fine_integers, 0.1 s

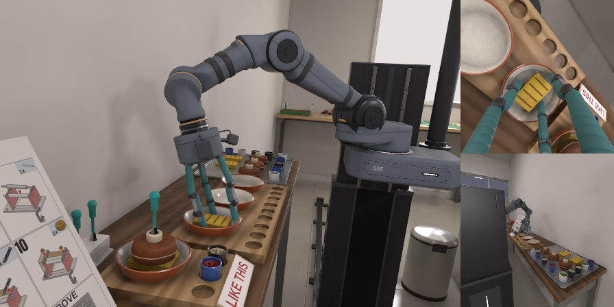R 453 -395 45, 1 30 -95, 0 95 30, 69. Base. Camera 1154 -192 359, -94 -24 -22, -26 96 5
45298,-39496,4515,-57,31000,4722,6859,0,0,0

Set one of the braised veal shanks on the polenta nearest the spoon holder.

45298,-39496,5165,-57,31004,4707,6859,0,0,0
